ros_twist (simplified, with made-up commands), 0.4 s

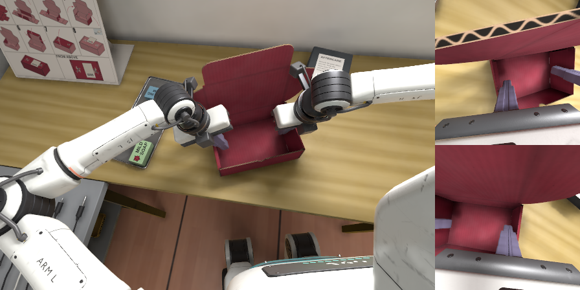R 465 -31 45, 22 10 -97, 12 -99 -8, 0. L 438 141 46, 4 -31 -95, 11 -94 31, 0. Base. Camera 185 134 643, 39 4 -92, -8 -99 -8

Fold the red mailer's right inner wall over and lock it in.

right_twist: {linear: {x: 0.004, y: -0.032, z: 0.005}, angular: {x: 0.11, y: 0.00, z: 0.00}}
right_gripper: {position: 0.005}
left_twist: {linear: {x: 0.000, y: 0.000, z: 0.000}, angular: {x: 0.00, y: 0.00, z: 0.00}}
left_gripper: {position: 0.000}
cmd_vel: {linear: {x: 0.000, y: 0.000}, angular: {z: 0.000}}
